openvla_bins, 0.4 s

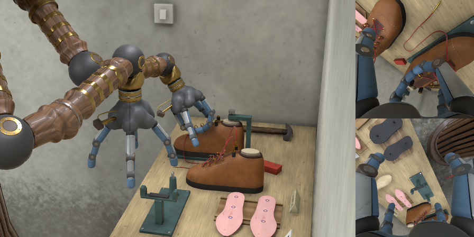R -120 115 1559, 1 92 39, -3 -39 92, 195, tips 0 -110 179, 109 0 179, 0 109 179, -109 0 179. L 96 45 2101, 52 84 17, -82 42 39, 0, tips 0 7 163, 127 0 172, 0 -9 164, -128 0 171. Base. Camera 1790, -1 -92 -39

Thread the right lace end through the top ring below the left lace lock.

128 128 128 128 128 128 255 128 128 128 128 128 128 128 128 128 128 128 128 113 111 109 116 132 144 0 128 128 128 123 128 130 128 128 127 131 128 130 128 128 128
